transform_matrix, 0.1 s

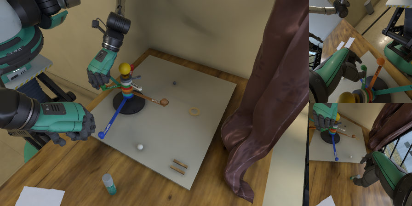R 542 -131 234, 0 0 -100, 49 87 0, 36, tips 15 12 124, 15 82 125, 6 43 74, -10 40 66, -22 39 59. L 394 110 146, 0 0 -100, 15 99 0, 16, tips 15 -25 124, 15 -70 125, 7 -43 69, -10 -41 60, -21 -40 54. Base. Camera 838 -269 641, -34 58 -74, 86 50 0
right matrix: -0.870 0.494 0.001 0.542 0.494 0.870 0.004 -0.131 0.001 0.004 -1.000 0.234; gripper: 0.036; thumb: 0.015 0.012 0.124; index: 0.015 0.082 0.125; middle: 0.006 0.043 0.074; ring: -0.010 0.040 0.066; little: -0.022 0.039 0.059
left matrix: -0.989 0.148 -0.004 0.394 0.148 0.989 0.002 0.110 0.004 0.001 -1.000 0.146; gripper: 0.016; thumb: 0.015 -0.025 0.124; index: 0.015 -0.070 0.125; middle: 0.007 -0.043 0.069; ring: -0.010 -0.041 0.060; little: -0.021 -0.040 0.054
base: 0.000 0.000 0.000

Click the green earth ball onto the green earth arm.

right little: -0.021 0.039 0.059
left gripper: 0.017; thumb: 0.015 -0.024 0.124; index: 0.015 -0.069 0.125; middle: 0.006 -0.043 0.073; ring: -0.010 -0.040 0.065; little: -0.022 -0.039 0.059
